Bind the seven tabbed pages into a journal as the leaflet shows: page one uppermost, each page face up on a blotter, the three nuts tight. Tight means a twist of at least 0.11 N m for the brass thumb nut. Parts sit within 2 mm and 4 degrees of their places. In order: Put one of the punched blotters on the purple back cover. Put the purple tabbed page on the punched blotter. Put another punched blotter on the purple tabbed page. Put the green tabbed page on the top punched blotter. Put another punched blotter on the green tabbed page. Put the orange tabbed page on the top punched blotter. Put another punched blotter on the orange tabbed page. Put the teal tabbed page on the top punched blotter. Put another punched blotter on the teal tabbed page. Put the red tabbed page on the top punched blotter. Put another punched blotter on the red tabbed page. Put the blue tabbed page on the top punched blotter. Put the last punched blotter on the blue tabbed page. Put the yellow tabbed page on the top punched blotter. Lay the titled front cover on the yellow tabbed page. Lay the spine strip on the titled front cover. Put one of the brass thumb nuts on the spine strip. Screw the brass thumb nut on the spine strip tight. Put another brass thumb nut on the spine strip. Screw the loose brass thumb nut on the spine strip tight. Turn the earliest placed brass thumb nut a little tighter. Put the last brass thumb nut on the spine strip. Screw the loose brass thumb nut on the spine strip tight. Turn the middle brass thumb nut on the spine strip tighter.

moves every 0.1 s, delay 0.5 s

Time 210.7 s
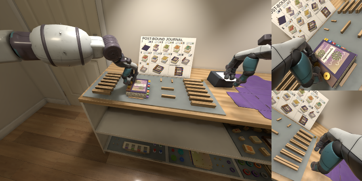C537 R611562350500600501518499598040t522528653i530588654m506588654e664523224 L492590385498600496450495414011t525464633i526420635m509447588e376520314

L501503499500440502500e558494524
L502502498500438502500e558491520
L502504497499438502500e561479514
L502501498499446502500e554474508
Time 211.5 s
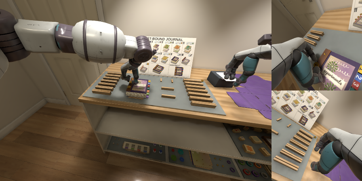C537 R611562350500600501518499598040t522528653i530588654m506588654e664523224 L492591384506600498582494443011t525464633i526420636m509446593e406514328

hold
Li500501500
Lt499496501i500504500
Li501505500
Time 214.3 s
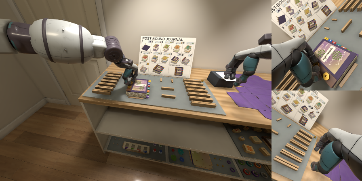C537 R611562350500600501518499598040t522528653i530588654m506588654e664523224 L492591385496600497440495420005t524461633i527427635m509444580e378512313

L501500500498538500500
L501501500499529499500
L500501500499514499500
Lt501493498i502507497m500500499
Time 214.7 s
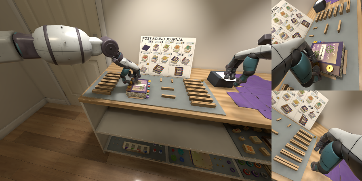C537 R611562350500600501518499598040t522528653i530588654m506588654e664523224 L493591385495600500410496457004t524461633i527427636m509444579e375524315

hold
hold
hold
L500500500t500495499i500506498
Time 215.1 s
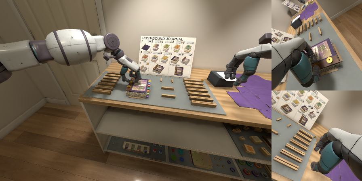C537 R611561350500600501518499598040t522528653i530588654m506588654e664523224 L493590385496600502400496505004t524461633i527427635m509444579e381533319

L500499500499497501500t500499499i500502499
L499498500500484501500t500501500i500499500
L499497501500471500500e484483488
L498496500500464499500t500501500i500499500
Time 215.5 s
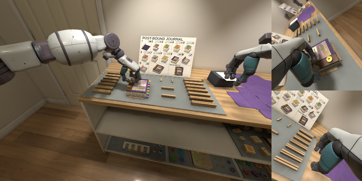C537 R611561350500600501518499598040t522528653i530588654m506588654e664523224 L493590385496600501400496508004t524460633i528427636m509444579e382534320

L499497500501463499500t500502500i500499500
L499499499501463499500t500504500i500496500
L500499500501464499500i500495500e494479492
L500499500501464500500t500502500i499495499m500501504e499486497
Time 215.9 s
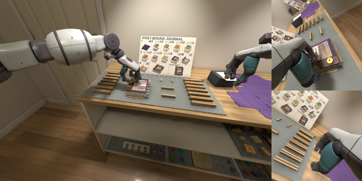C537 R611562350500600501518500598040t522528653i530588654m506588654e664523224 L493590385495600500400495493005t524461633i528426636m509444579e380532319

L500499499501463500500t500499500m500500507
L499500499501462500500m500499509
L500499499501461500500i499500500m500500508e514488507
L500499499501458500500m499501506
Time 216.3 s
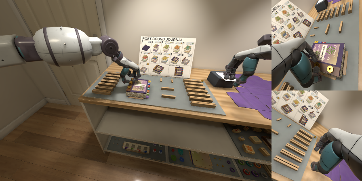C537 R611562350500600501518499598040t522528653i530588654m506588654e664523224 L492590385496600497418495444009t524464633i528423636m509444579e375525315

L501499498501454501500m499501505e530487516
L501499499500450501500e540486520
L501500499500446501500m500500502
L500502498500442502500e553494524
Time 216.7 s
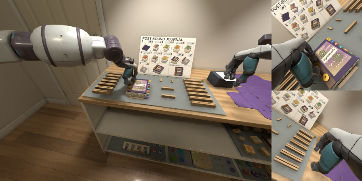C537 R611562350500600501518499598040t522528653i530588654m506588654e664523224 L492590385498600495458495409011t524464633i527420635m509444587e376521314

L501502498500439502500e556496523
L502503498499439502500e559489519
L502504498499439502500e562476513
L502501499499449503500e551475507
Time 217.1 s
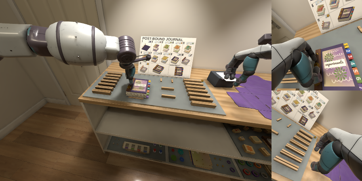C537 R611562350500600501518499598040t522528653i530588654m506588654e664523224 L492590384503600495525495403010t524463633i526420635m508446592e386516320

L502498499499472502500
hold
hold
hold
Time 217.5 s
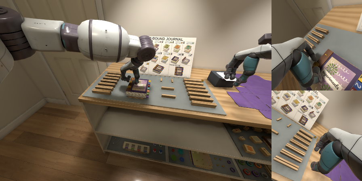C537 R611562350500600501518499598040t522528653i530588654m506588654e664523224 L492591383506600498590494456010t524463633i526420635m508446593e407513328

hold
Li500501500
Lt500496500i500505500
hold
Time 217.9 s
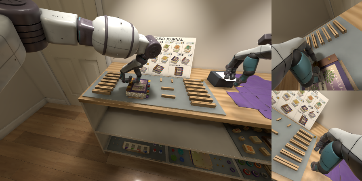C537 R611562350500600501518499598040t522528653i530588654m506588654e664523224 L492591383505600499599495491010t524463633i526420635m508446593e419508330

Li501505500
Lt500502500i501505500
Lt500501500i500501499
Lt500498499i500503498m500500498
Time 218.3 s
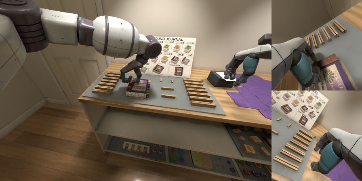C537 R611562350500600501518499598040t522528653i530588654m506588654e664523224 L492591383505600499599495491010t524463633i526420635m508446593e420508330

Lt501495498i501505497m500501496
L500500500500503500500t501494498i501506497
L500500501500522500500t501494498i501507497m500500496e489492495
L499500502500545500500m500500496
L499499502501558500500m500500496e458490485
L499499502501561500500m500500496
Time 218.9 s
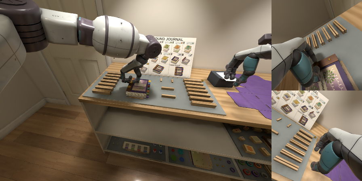C537 R611562350500600501518499598040t522528653i530588654m506588654e664523224 L492591383505600499599495491006t524461633i527425635m508446593e420508330

L500500503501561499500m500500496e446502480
L500500503500559499500m500500496e445506478
L501499503500556499500
L501499503501552499500m500499497e457513481
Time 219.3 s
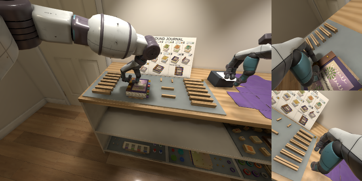C537 R611562350500600501518499598040t522528653i530588654m506588654e664523224 L492591383504600497591495460003t524459632i527426635m508446587e414505328

L501499503501547498500e468506483
L501499502500541498500
L501499502500536498500m500499499e482509491
L501499502499534498500
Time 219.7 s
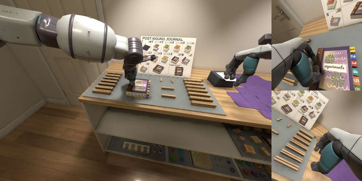C537 R611562350500600501518499598040t522528653i530588654m506588654e664523224 L492591384500600495528495404003t524460632i527427635m508446582e394505321

L501499502499533499500
L501499502500533499500e492526502
L501499502500533499500e493541506
L501500502499533499500e499548509
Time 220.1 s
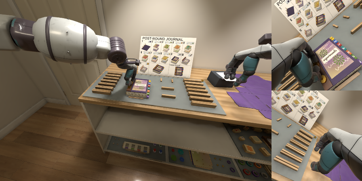C537 R611562350500600501518499598040t522528653i530588654m506588654e664523224 L492591385496600496460495409004t524460632i527427635m508445579e381508314

L501500501498535499500
L501500501498537499500
L502499500499537500500
L501499500499525500500
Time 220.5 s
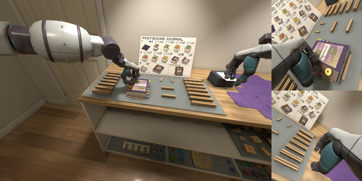C537 R611561350500600501518499598040t522528653i530588654m506588654e664523224 L492591385495600498421495439004t524460632i527427635m508444579e376515313

L501499501499511500500
hold
hold
L500499500t500495498
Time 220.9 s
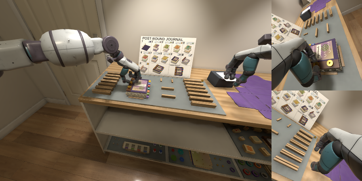C537 R611562350500600501518499598040t522528653i530588654m506588654e664523224 L493591385495600501401495486004t525460632i527427635m508444579e378531318

L500498500499497500500t500498499i500502499
L499497501499484500500t500501500i500499500e491491494
L499496501500470500500
L499496499500463499500t500501500e482479486
